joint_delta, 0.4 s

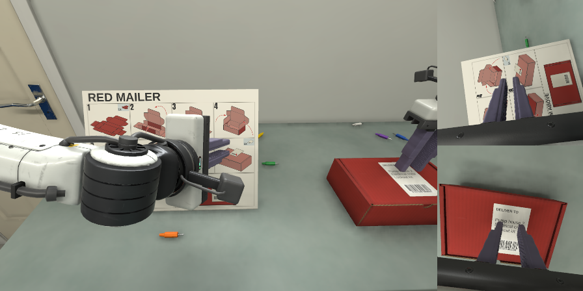R joints 112 54 -112 61 103 -92 4, 537 -473 109, 0 0 -100, 2 -100 0, 30. L joints 105 31 -99 132 34 -72 11, 499 -8 191, 81 -37 -45, -47 4 -88, 12. Torso joints 359. Base. Head 0 36. Camera 158 1 444, 81 0 -59, 0 -100 0

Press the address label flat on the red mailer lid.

R482533500549488526518500 L500498500497500501499500 B500500500
